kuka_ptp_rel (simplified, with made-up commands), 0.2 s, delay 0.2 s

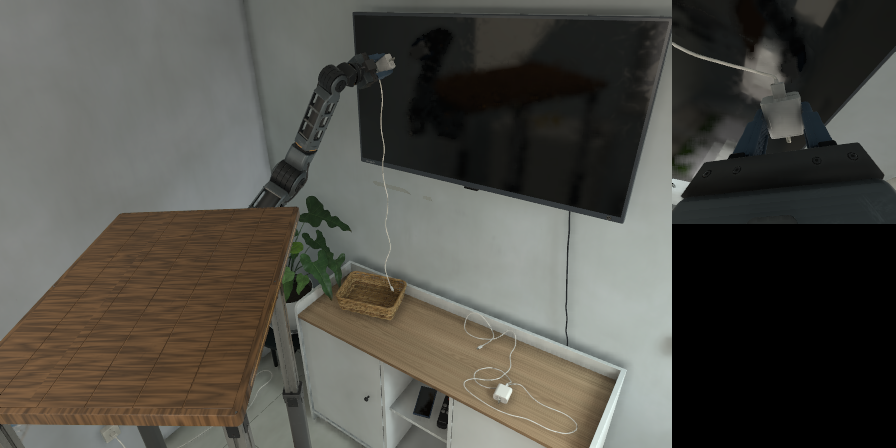R joints 39 118 31 53 160 75 -147, 722 -565 1061, 71 -70 -1, 39 39 83, 47. Torso joints 370. Camera -913 -553 1420, 86 10 -50, 7 -99 -8

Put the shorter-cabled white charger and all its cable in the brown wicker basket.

PTP_REL {A1 -0.59, A2 -1.92, A3 0.16, A4 2.85, A5 -0.73, A6 3.13, A7 -0.81}
GRIP(37.2)
